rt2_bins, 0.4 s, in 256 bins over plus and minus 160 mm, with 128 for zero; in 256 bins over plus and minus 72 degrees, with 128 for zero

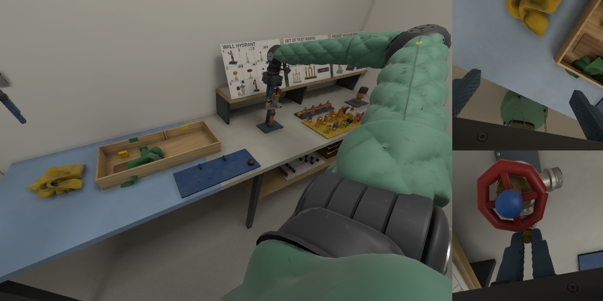R 648 -865 1006, 0 0 -100, -97 25 0, 11. L 857 158 1146, 0 0 -100, 0 -100 0, 110. Head -42 41. Camera 125 -62 1409, 56 -50 -66, -67 -74 0

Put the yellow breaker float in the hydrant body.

0 128 127 123 128 128 128 255 128 128 128 128 128 128 0 128 128
